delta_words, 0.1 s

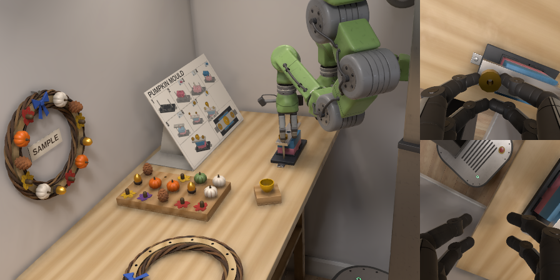R 335 713 1553, 0 100 0, -100 0 -10, 46, tips 18 -31 147, 18 31 147, -18 31 146, -18 -31 147. L 184 722 1456, 0 100 0, 9 0 100, 23, tips 19 19 146, 18 -20 146, -18 -7 141, -18 6 141. Base. Camera 818, -4 44 90, 100 9 0

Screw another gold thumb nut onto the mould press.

R right 0 open 1t500500500i500500500m500500500r500500500 L left 3 near 9 cw 31 close 15t500485494i500523491m500506497r500494497 B500500500
